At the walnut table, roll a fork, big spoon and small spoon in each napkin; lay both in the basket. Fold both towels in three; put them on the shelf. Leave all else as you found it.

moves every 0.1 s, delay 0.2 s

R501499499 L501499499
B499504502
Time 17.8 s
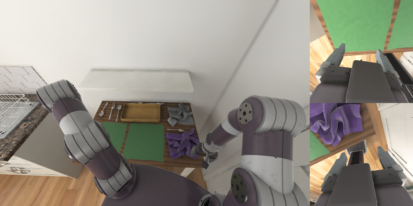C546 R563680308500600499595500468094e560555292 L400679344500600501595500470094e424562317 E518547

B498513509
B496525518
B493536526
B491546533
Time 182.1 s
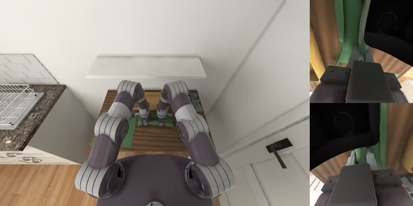C552 R509711362500600500500500600031e518590336 L478710365500600500500500400020e470590337 E500552

hold
R500501499500500500497 L500501499499500500497
hold
hold
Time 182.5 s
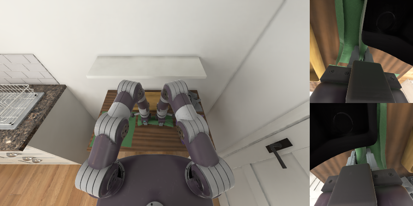C552 R509711362500600500500500600031e518590336 L478710365500600500500500400019e470589337 E500552

hold
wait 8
R501499499 L500499498
R501497499 L501496498
R501493499500500500497 L501492499500501500497
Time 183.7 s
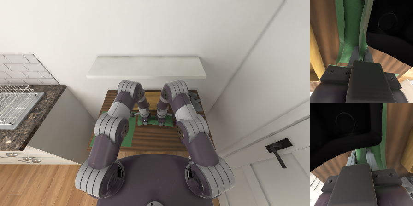C552 R509711362500600500500500600031e518590336 L478710365500600500500500400019e470590337 E500552

R501489499500500500497 L500489499500500500497
R500486499500500500497 L500486499500500500497
R500484499500500500497 L500484499
R500483499500500500497 L500483499501500500497
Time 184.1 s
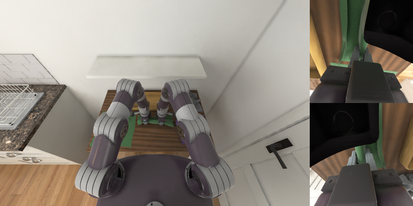C552 R509708362500600500500500600025e518587335 L478707364500600500500500400014e470587335 E500552

R500483500501500500497 L500483500
R500484501501500500497 L500484501501500500497
R500484502501500500497 L500484502502501500500
R500484502502500500497 L500484502502501500497
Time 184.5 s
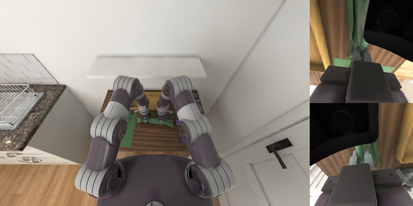C552 R509701362500600501500499600019e519581333 L478699365500600501500501400012e469581333 E500552

R500483502502500500497 L500484501501500500500
R500483502502500500497 L500483502502499500500
R500484502502500500497 L500484502
R500486502502500500497 L500486502502500500500
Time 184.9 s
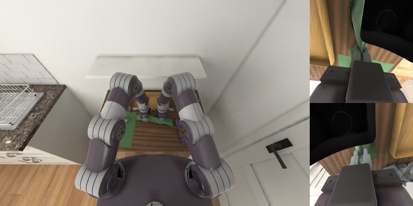C552 R509694364500600503500497600013e520576330 L478693366500600504499504400010e469576331 E500552

R500490501501500499497 L500489502
hold
R500499499500500500497
hold
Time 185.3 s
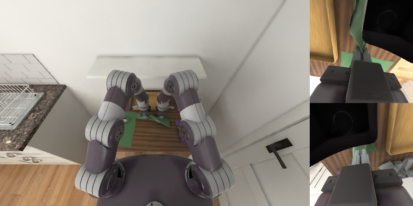C552 R509689365500600506500494600008e520571328 L478688367500600506500506400010e468571328 E500552

hold
hold
hold
R500499499
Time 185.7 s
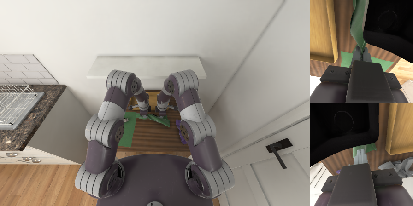C552 R509689365500600505500495600000e520571328 L478688367500600506500506400010e468571328 E500552

hold
hold
R501499499 L500501499
L499503498
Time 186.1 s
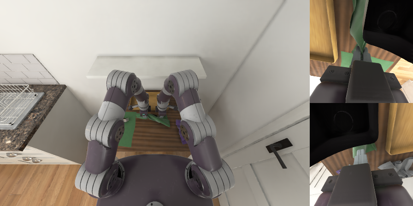C552 R509689365500600505500495600000e521571328 L478688367500600506500506400010e468571328 E500552

R503499498 L498506497
R504500498 L497509497499500500500
R505500498499500500500 L497512497
R506499498 L497514497
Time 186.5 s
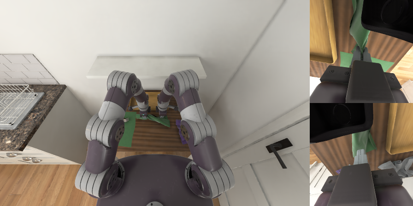C552 R510689364500600506500494600000e521571328 L478690366500600506500506400010e468572329 E500552

R506499498 L497514497
R506500498499500500507 L497513497499500500500
R505499498 L498513496
R504499499499500500520 L498513496499500500500
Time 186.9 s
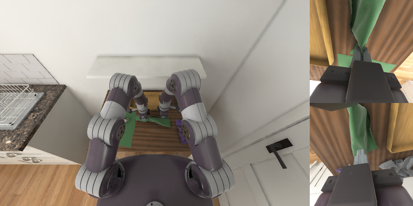C552 R512689364500600504500496600000e522571328 L476696366500600505500505400011e468577331 E500552

R504499499 L499512498
R504499499499500500517 L500511498499500500500
R504499498 L500510498
R504499499499500500514 L500510498499500500500
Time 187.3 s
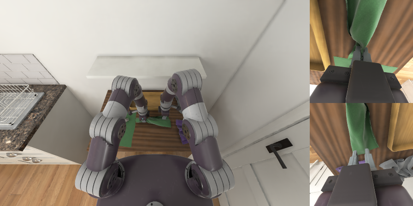C552 R514689364500600503500497600036e524571329 L475702365500600503500503400011e468582334 E500552

R504499499499500500500 L500509498499500500500
R503500499499500500506 L501508498499500500500
R502500499499500500500 L501506499499500500500
R501499499 L500504499
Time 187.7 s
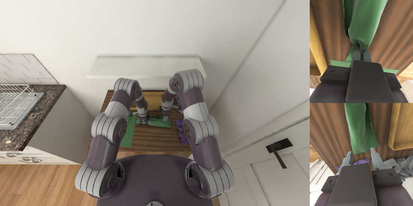C552 R516689364500600501500499600060e525571329 L475707364500600501500501400011e468586335 E500552

hold
hold
hold
R503502498500500500503
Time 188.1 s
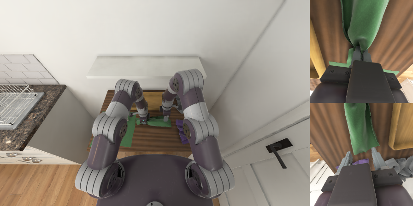C552 R516689364500600500500500600060e525571329 L476708364500600500500500400011e468588336 E500552

R505506497500500500510
R509511496
R512514495500500500520
R512517495
R512519495
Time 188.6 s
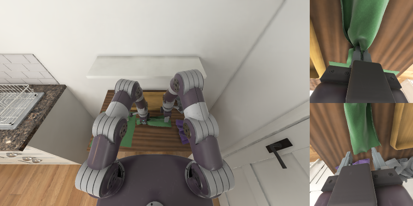C552 R518692363500600500500500600060e526573331 L476708364500600500500500400011e468588336 E500552

R510519496
R506518496
R503518497
R502516499
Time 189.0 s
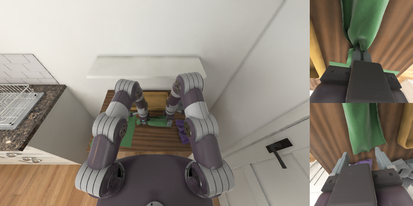C552 R523700361500600500500500600080e529578334 L475708364500600500500500400011e468588336 E500552

R501515498
R500513499
R500509499
R500506498
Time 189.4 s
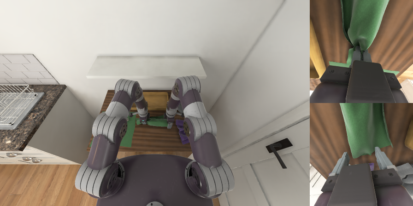C552 R524708361500600500500500600080e529585337 L476708364500600500500500400011e468588336 E500552

hold
R500500500
R500499500
hold
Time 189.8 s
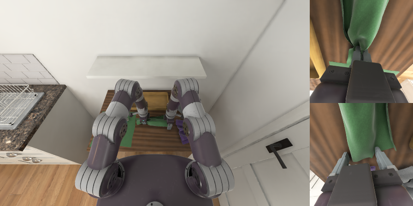C552 R524711360500600500500500600080e529588338 L476708364500600500500500400011e468588336 E500552

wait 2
R500500499
hold
R500500499500500500493
R500500500
hold
